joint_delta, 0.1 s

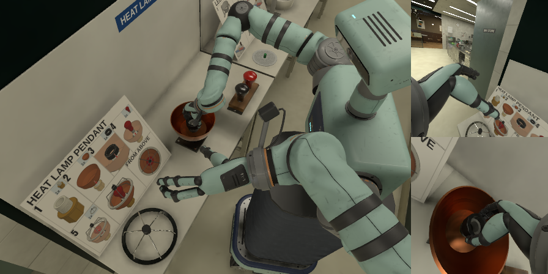R joints 96 48 -100 114 -147 98 -82, 460 -139 98, -8 6 -99, 79 -60 -10, 47, tips 13 10 105, 18 70 105, 3 70 105. L joints 37 129 13 135 -118 77 -61, 387 262 515, 75 -40 -53, -54 -83 -13, 81, tips 13 10 103, 18 -89 104, 3 -89 105. Torso joints 295. Base. Camera 320 475 935, 8 -55 -83, -99 -16 0

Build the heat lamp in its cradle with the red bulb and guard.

R520473462512455525541485t501523496i499485498m500492498 L499499499501498500502500 T501 B500500500
